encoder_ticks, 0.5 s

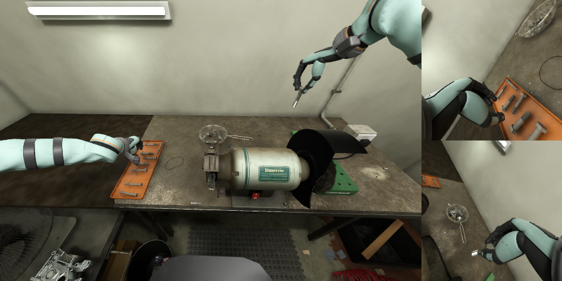R joints 85 72 -43 93 121 -102 52, 521 -253 379, -1 0 -100, 93 38 -1, 11, tips 13 28 104, 18 50 104, 3 54 105. L joints 77 84 -93 119 46 -59 95, 501 328 104, 20 16 -97, -98 5 -19, 24, tips 13 -21 105, 17 -58 105, 3 -58 105. Torso joints 323. Base. Head 2 40. Camera 103 4 550, 73 2 -68, 3 -100 0
3012,2865,1556,3104,3422,889,2634,11,13,28,104,18,50,104,3,54,105,2920,3004,995,3406,2566,1377,3127,24,13,-21,105,17,-58,105,3,-58,105,323,0,0,2048,2068,2504

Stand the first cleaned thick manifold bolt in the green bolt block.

2907,2953,1642,2912,3520,875,2304,0,12,40,100,17,46,103,4,46,102,2887,3011,975,3290,2632,1622,2963,24,12,-20,105,17,-57,105,3,-58,105,323,0,0,2048,2068,2504
